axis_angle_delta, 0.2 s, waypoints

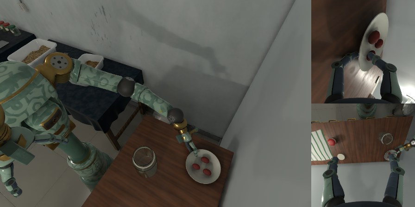R 396 -101 421, 0 0 -100, 0 100 0, 83, tips 0 -50 96, 0 49 97. L 594 202 20, 68 -39 -62, 54 -30 79, 14, tips 0 13 96, 0 -12 96. Camera 629 -81 699, -35 51 -79, 87 49 -7

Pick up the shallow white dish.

right position: 0.0 0.0 0.0; rotation: 0.54 -0.79 0.28 0.1
left position: 0.0 0.0 -0.1; gripper: 0.8; thumb: 0.0 -0.4 0.0; index: 0.0 0.3 0.0
